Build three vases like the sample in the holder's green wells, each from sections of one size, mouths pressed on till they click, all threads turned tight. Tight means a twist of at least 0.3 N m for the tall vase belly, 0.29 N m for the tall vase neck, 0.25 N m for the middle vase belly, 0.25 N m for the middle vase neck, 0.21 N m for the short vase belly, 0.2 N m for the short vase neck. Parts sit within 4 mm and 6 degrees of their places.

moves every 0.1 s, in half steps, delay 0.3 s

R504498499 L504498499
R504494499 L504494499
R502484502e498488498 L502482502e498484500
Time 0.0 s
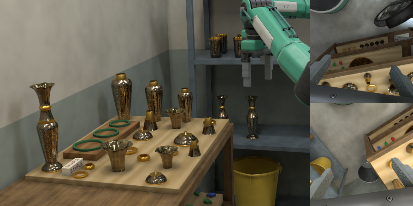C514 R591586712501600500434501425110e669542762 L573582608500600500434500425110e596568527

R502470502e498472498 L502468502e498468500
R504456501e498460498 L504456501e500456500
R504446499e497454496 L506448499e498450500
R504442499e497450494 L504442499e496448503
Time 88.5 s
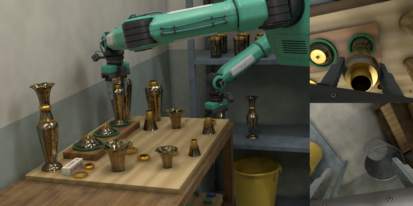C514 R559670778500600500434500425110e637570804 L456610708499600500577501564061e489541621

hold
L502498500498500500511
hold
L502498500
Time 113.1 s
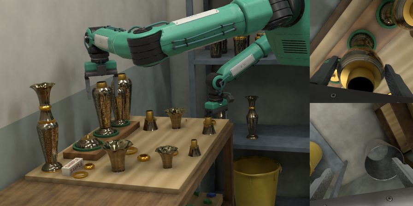C514 R559670778500600500434500425110e637569804 L446603678499600499597501525086e494549598

L504498499500500502460
L504496499500500500460
L504496499500500500490
L504498499500524500490
L504500499500564500490
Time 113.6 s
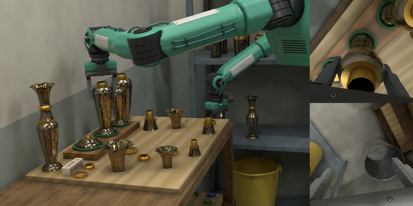C514 R559670778500600500434500425110e637569804 L446603678499600500597501525075e494549598

L502500500498594500500
L502502500498604500500e496494509
L502502500498604500500
L502502498500606500500
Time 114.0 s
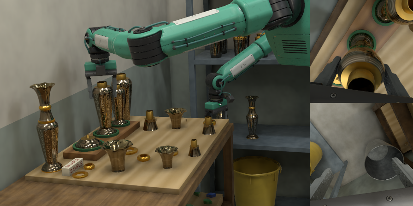C514 R559670778500600500434500425110e637569804 L446603678499600500600501503075e494549598

L502502498498606500500
L502502498498604500500e497494507
L502502498498606500500
L502502498498604500500
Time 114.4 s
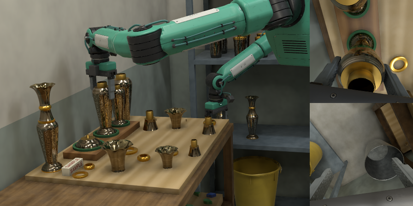C514 R560670778500600500434500425110e637569804 L446603678499600500567501426075e494547598

L502502500498604500500
L502502500498606500500
L502502500498606500500e496494509
L502502500498604500500
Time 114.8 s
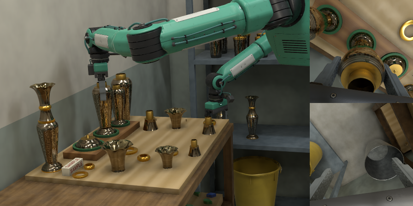C514 R559670778500600500434500425110e637569804 L446603678499600500496500400075e494546598

L502502500498606500500
L502502500498604502500
L502502500498604502500e497496507
L502502500498606502500
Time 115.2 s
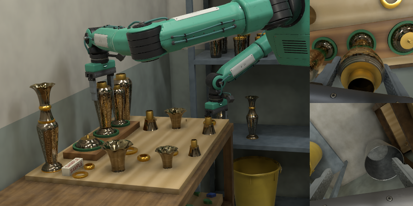C514 R559670778500600500434500425110e637570804 L446603678500600500433500426075e493545598

L502504502498606502500
L504502501498604502500
L504502499498606502500e497496507
L502504500500606502500
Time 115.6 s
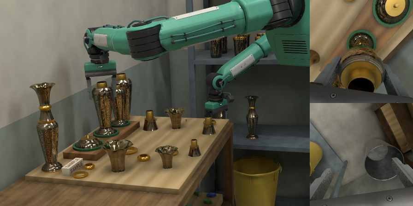C514 R559670778500600500434500425110e637570804 L446603678500600500400500504075e493544598

L502504500500606500500
L504504499500604500500
L504502499500604502500e498496502
L506502499500606502500
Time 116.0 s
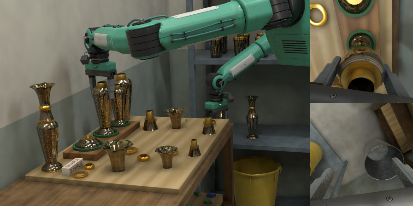C514 R559670778500600500434500425110e637569804 L446603678500600500432500573075e493544598

L504502499500604500500
L504502499498606500500
L504500499498606500500e497494507
L504498499498604500500
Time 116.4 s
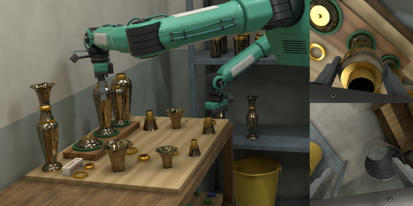C514 R559670778500600500434500425110e637570804 L446603678499600500503500600075e493543598

L504498497500580500500
L504498497500542500500
hold
hold
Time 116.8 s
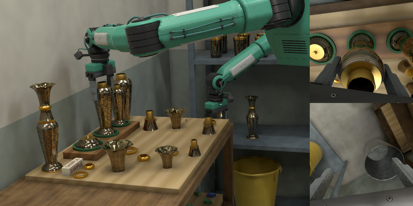C514 R559670778500600500434500425110e637569804 L446603679499600500571501571075e493542598

L502498500498500500511
hold
hold
hold
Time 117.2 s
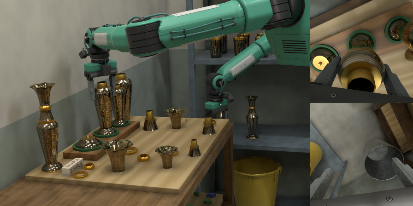C514 R559670778500600500434500425110e637569804 L446603678499600500578500563075e493542598

L504496501500492500500
L504496501500456500500
L504498499500418500500
L502498500500400502500e499500504
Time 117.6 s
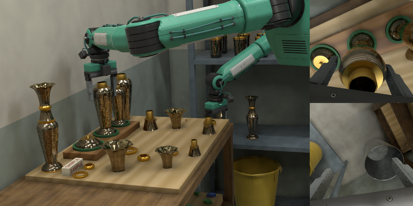C514 R559670778500600500434500425110e637569804 L446603678499600500577501563086e493542598

L502498500500394502500
L502496500500394500500
L504498499502394500500
L504498501502394500500
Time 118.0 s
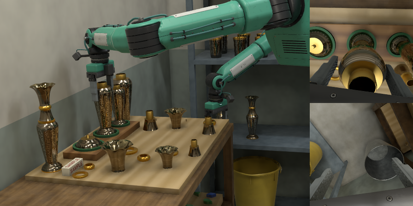C514 R559670778500600500434500425110e637570804 L446603678499600499528501596086e493542598

L504496499500396500500e497502509
L502496500500396500500
L502496500500394502500
L504498501500394500500
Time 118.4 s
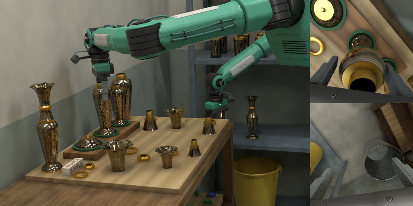C514 R559670778500600500434500425110e637570804 L446603678499600500452500588086e493543598

L504498501500396500500e499502506
L502498500500396500500
L502496500502394500500
L504498499502394500500
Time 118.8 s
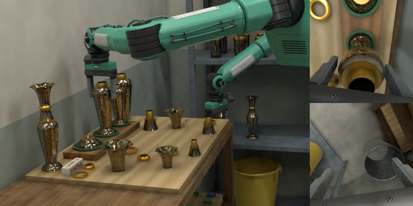C514 R559670778500600500434500425110e637570804 L446603678499600499404500529086e493544598

L504496499500394502500
L504498501500394500500e497500509
L502498502500396500500
L502496500500396500500
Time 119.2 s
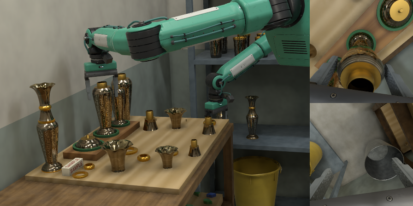C514 R559670778500600500434500425110e637570804 L446603678499600500412499453086e493545598

L504498499500396500500
L504498499502394502500
L504498501502394502500e499506506
L502496502502394500500
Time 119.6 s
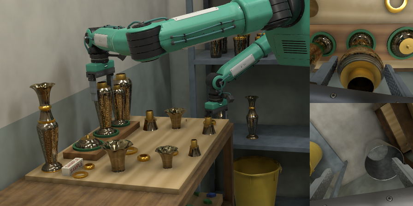C514 R559670778500600500434500425110e637569804 L446603678499600499460499408086e493545598

L502496500500396500500
L504498499500394500500e499504506
L504498501500396502500
L502496500500396502500
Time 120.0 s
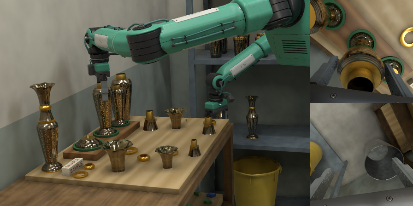C514 R559670778500600500434500425110e637569804 L446603678499600500546500411086e494547598

L502496500502394500500
L502498500502394500500e499506506
L504498501500404500500
L504496501500438502500
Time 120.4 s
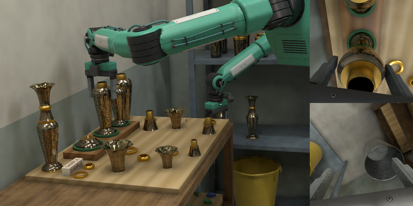C514 R559670778500600500434500425110e637569804 L446603678499600499595501469086e494548598

hold
hold
hold
L502498500500500500460
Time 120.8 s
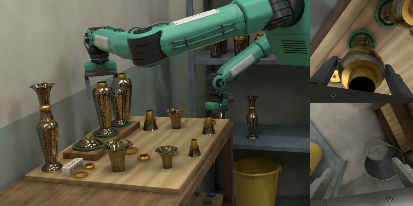C514 R559670778500600500434500425110e637569804 L446603678499600500597501525086e494549598

L502498500500500500460
L504498499500500500460
L504498499500500500490
L502498500500524500490
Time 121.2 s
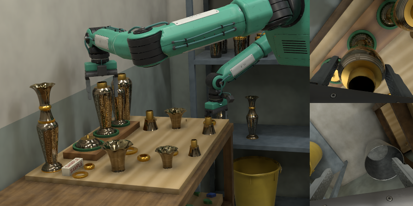C514 R559670778500600500434500425110e637569804 L446603678499600500597501525075e494549598

L502500500500566500490
L504502501498594500500e497494507
L504502501498604498500
L504504499498604498500
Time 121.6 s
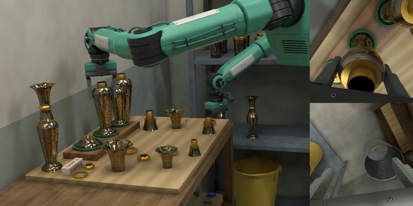C514 R559670778500600500434500425110e637569804 L446603678499600500599501512075e494549598

L504504499498604498500
L506504499498606498500e497496507
L506504499498606498500
L506504499498606498500
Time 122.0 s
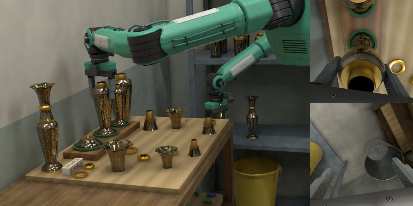C514 R559670778500600500434500425110e637569804 L446603678498600500574501433075e494548598

L506504499496606499500
L506504499496606501500e496494509
L506504497496606501500
L504504497496604501500
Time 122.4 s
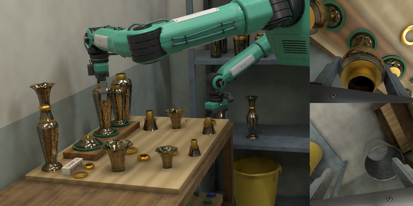C514 R559670778500600500434500425110e637569804 L446603679499600501506501400075e494547598

L504504497496606501500
L504504497496606501500
L502504498496606501500e497496509
L502504498496606501500
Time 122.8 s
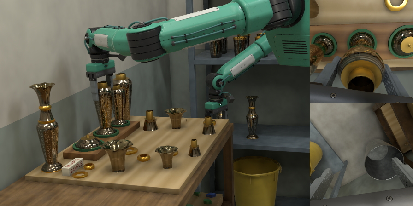C514 R559670778500600500434500425110e637570804 L446603679499600501433500426075e493545598

L502504498498604502500
L504504497498606502500
L502504498498604502500e498492502
L502504498498606502500
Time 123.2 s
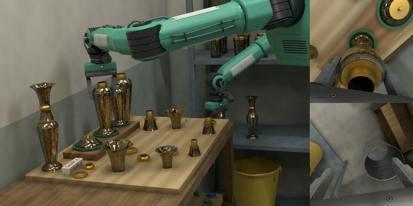C514 R559670778500600500434500425110e637569804 L446603679500600500400500494075e493545598

L502504498500606502500
L502504500500604502500
L502504500500606502500
L502504500500606502500
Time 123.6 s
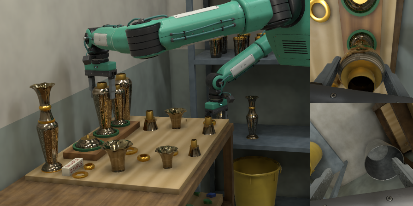C514 R560670778500600500434500425110e637570804 L446603678500600499425500566075e493543598

L502504500500604502500e498496502
L502504500502604500500
L502502500502606500500
L504500499500606500500
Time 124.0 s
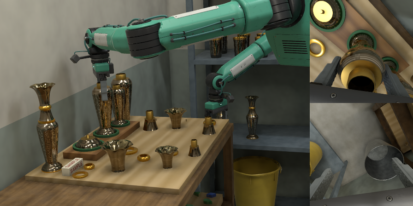C514 R559670778500600500434500425110e637570804 L446603678499600499493501600075e493543598

L504500499500606500500e500494500
L504498499500584498500
L504498499500540498500
hold
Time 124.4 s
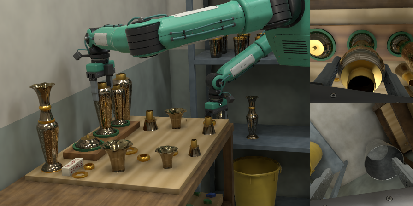C514 R559670778500600500434500425110e637569804 L446603678499600499566501575075e493542598

hold
L504498501502500500511
hold
hold
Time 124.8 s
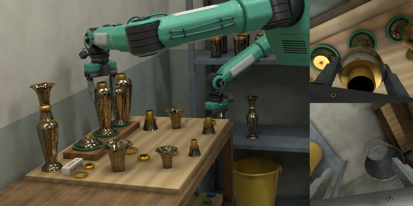C514 R559670778500600500434500425110e637569804 L446603678499600499578501563075e493541598

hold
L502498500500492500500
L502498500500456500500
L504496499500418500500
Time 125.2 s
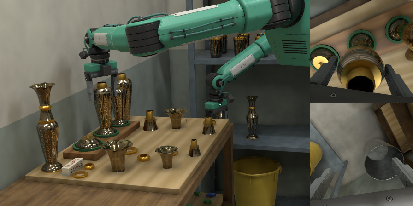C514 R559670778500600500434500425110e637569804 L446603678499600500578501563086e493542598

L504496499500400500500
L502498500500396500500
L502498500500394500500e497500509
L504498499500394502500
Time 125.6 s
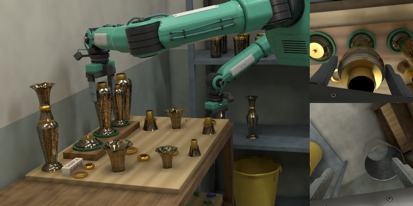C514 R559670778500600500434500425110e637569804 L446603678499600500547501588086e493542598

L504496499500394502500
L504498499500396500500
L502496502502396500500
L502498502500396500500e497500509
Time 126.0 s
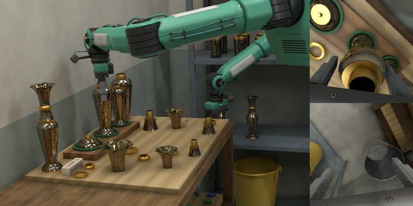C514 R559670778500600500434500425110e637569804 L446603678499600499462500592086e493543598

L504498499500394500500
L504496499500396502500
L504496499500396502500
L502498500502396500500
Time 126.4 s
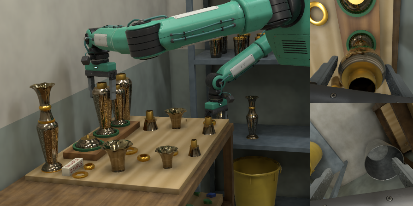C514 R559670778500600500434500425110e637569804 L446603678499600499408500539086e493543598

L502498502502394500500e497502509
L502498502500396500500
L502496502500394500500
L504496499502394500500
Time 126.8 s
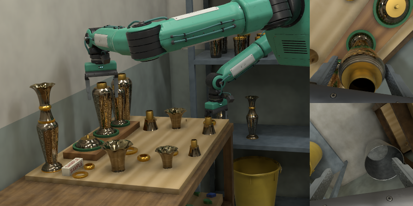C514 R559670778500600500434500425110e637569804 L446603678499600500407499463086e493545598

L504498499502396502500
L504498499500396502500e499504506
L504498499500394500500
L502496502502396500500
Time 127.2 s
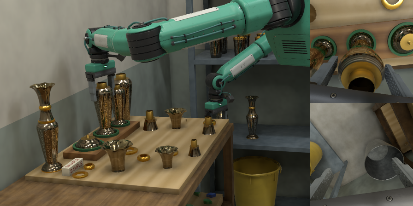C514 R559670778500600500434500425110e637569804 L446603678499600500460499408086e494546598

L502498502502396500500
L502498500500396500500e497502509
L504498499500394500500
L504496499500394502500
